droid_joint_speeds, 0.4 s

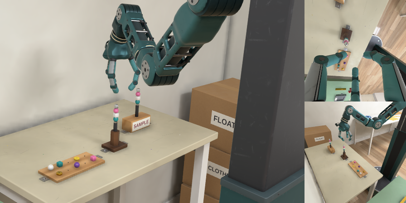R joints 23 39 82 7 -92 168, 554 -190 230, -18 3 -98, -97 15 18, 50, tips 0 -33 153, 29 17 153, -29 17 153. Torso joints 776. Base. Camera -578 921 740, 63 -71 -33, -73 -68 7

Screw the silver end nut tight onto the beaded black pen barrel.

done
